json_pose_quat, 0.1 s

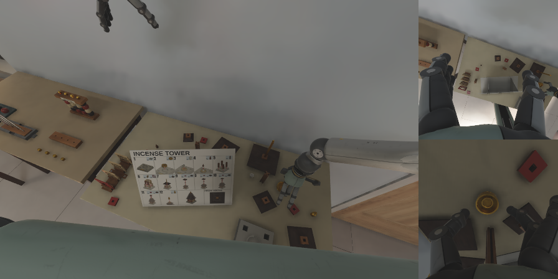R 450 -328 52, 0 1 -100, -96 26 0, 70, tips 0 -45 145, 23 102 129, 0 42 146, -23 102 129. L 700 304 620, 35 0 -94, 0 -100 0, 126, tips 0 76 145, 23 -74 147, 0 -74 147, -23 -74 147. Base. Camera 127 6 848, 57 5 -82, 9 -100 0
{"right": {"position": [0.450, -0.328, 0.052], "rotation": [0.002, -0.607, 0.795, 0.002], "gripper": 0.070, "thumb": [0.000, -0.045, 0.145], "index": [0.023, 0.102, 0.129], "middle": [0.000, 0.042, 0.146], "ring": [-0.023, 0.102, 0.129]}, "left": {"position": [0.700, 0.304, 0.620], "rotation": [0.001, 0.985, -0.001, 0.175], "gripper": 0.126, "thumb": [0.000, 0.076, 0.145], "index": [0.023, -0.074, 0.147], "middle": [0.000, -0.074, 0.147], "ring": [-0.023, -0.074, 0.147]}, "base": [0.000, 0.000, 0.000]}

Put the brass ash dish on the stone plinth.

{"right": {"position": [0.451, -0.328, 0.044], "gripper": 0.063, "thumb": [0.000, -0.040, 0.145], "middle": [0.000, 0.037, 0.146]}}
